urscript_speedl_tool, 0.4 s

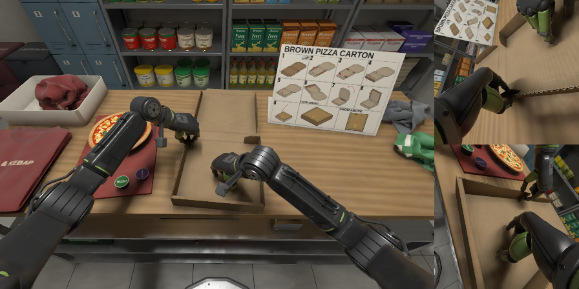R 19 560 334, 0 100 0, -65 0 76, 35, tips 14 12 124, 15 81 125, 6 44 74, -10 40 66, -21 39 60. L -102 540 493, -6 98 21, -95 1 -31, 6, tips 14 -31 123, 16 -59 124, 7 -45 63, -10 -43 56, -22 -42 51. Base. Head 0 49. Camera 577, 0 75 66, 100 0 0

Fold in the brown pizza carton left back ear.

speedl(in_tool([0.000, 0.000, 0.000, 0.00, 0.00, 0.00]), a=5) # right
rq_move(201) # right
set_thumb([0.001, 0.004, -0.001]) # right
set_index([0.000, 0.000, 0.000]) # right
set_middle([0.000, 0.000, 0.000]) # right
set_ring([0.000, 0.000, 0.000]) # right
set_little([0.000, 0.000, 0.000]) # right
speedl(in_tool([-0.011, -0.010, 0.003, -0.14, 0.15, -0.66]), a=5) # left
rq_move(155) # left
set_thumb([0.002, 0.041, 0.001]) # left
set_index([0.000, -0.046, 0.001]) # left
set_middle([0.000, 0.002, 0.024]) # left
set_ring([0.000, 0.003, 0.018]) # left
set_little([-0.002, 0.002, 0.012]) # left
set_base([0.000, 0.000, 0.000])
set_head([0.00, 0.00])
